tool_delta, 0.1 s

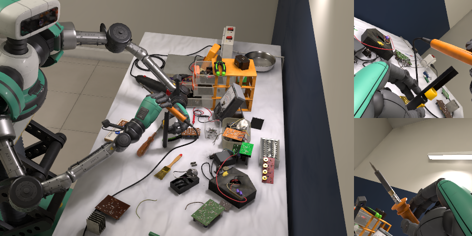R -15 968 1387, 59 35 73, 21 -94 28, 12, tips 20 37 123, 21 66 127, 4 62 126, -12 55 121, -27 57 109. L 5 1083 1404, -63 10 -77, -77 4 63, 19, tips 16 -29 125, 24 -63 126, 6 -62 125, -9 -41 64, -22 -39 58. Base. Camera 1181, 2 59 80, 100 -4 0

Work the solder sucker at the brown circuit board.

R492490477509490495488t501519493i499485495m500495498r500500500l500500500 L506500499500500500485t499497499i500502499m500501500r500500500l500500500 B500500500
